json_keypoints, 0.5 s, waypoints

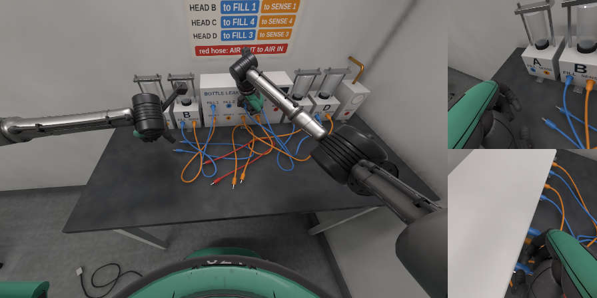R 644 -86 956, 33 34 -88, 5 -94 -35, 1, tips 19 34 107, 19 55 110, 7 45 63, -10 43 56, -22 42 51. L 461 193 978, 21 -15 -97, -57 -82 0, 14, tips 17 -27 107, 17 -67 108, 6 -44 74, -10 -40 66, -21 -39 59. Base. Head 0 47. Camera 110 0 1351, 63 0 -78, 0 -100 0
{"right": {"points": [604.4, -127.4, 1061.5, 643.9, -76.3, 959.8, 644.9, -96.1, 952.5], "thumb": [18.5, 33.7, 107.4], "index": [18.8, 54.9, 109.9], "middle": [6.9, 44.7, 63.0], "ring": [-10.2, 42.9, 56.1], "little": [-21.8, 41.6, 50.8]}, "left": {"points": [434.9, 210.7, 1093.7, 451.1, 178.9, 977.9, 470.3, 206.4, 977.9], "thumb": [16.8, -26.9, 106.6], "index": [17.2, -67.1, 107.5], "middle": [6.3, -43.7, 73.9], "ring": [-10.0, -40.4, 65.9], "little": [-21.0, -39.4, 59.3]}, "base": [0.0, 0.0, 0.000], "head": [0.001, 0.821]}

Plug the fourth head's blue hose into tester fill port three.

{"right": {"points": [604.3, -127.6, 1061.8, 643.7, -75.0, 960.7, 644.8, -98.1, 952.1], "thumb": [18.7, 30.5, 107.1], "index": [19.0, 57.0, 109.5], "middle": [6.9, 44.8, 62.9], "ring": [-10.3, 43.2, 56.0], "little": [-21.3, 41.1, 51.1]}, "left": {"points": [428.7, 173.7, 1089.2, 428.9, 135.8, 974.1, 459.1, 151.2, 974.1], "thumb": [16.8, -26.2, 106.2], "index": [17.3, -67.2, 107.2], "middle": [6.3, -43.8, 73.6], "ring": [-10.0, -40.4, 65.7], "little": [-20.7, -39.4, 59.2]}, "base": [-0.4, 0.4, -0.001]}
